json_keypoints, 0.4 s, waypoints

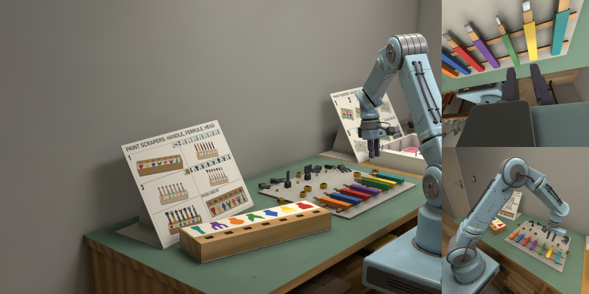R 452 -299 977, -16 3 -99, -8 -100 -2, 23. Base. Camera -519 1486 1526, 66 -70 -26, -73 -69 0
{"arm": {"points": [471.4, -302.6, 1095.8, 453.9, -277.4, 977.8, 450.6, -320.3, 977.0]}, "base": [0.0, 0.0, 0.000]}

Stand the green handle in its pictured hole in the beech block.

{"arm": {"points": [484.7, -301.5, 1085.4, 468.0, -279.0, 966.7, 445.4, -315.4, 970.8]}}
